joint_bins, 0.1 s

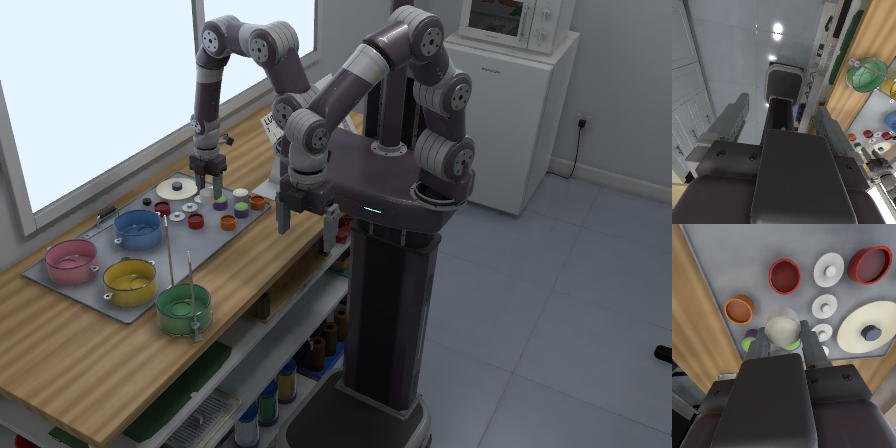R joints 96 29 55 85 1 11 -104, 29 -516 90, 0 -1 -100, 12 -99 1, 45. L joints -20 12 12 101 0 55 20, 409 57 387, 0 0 -100, 0 -100 0, 94. Torso joints 881. Base. Camera 1352 652 1174, -72 -41 -56, -51 86 4

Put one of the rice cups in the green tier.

118 115 133 144 121 119 136 100 128 128 128 128 128 128 128 255 128 128 128 128
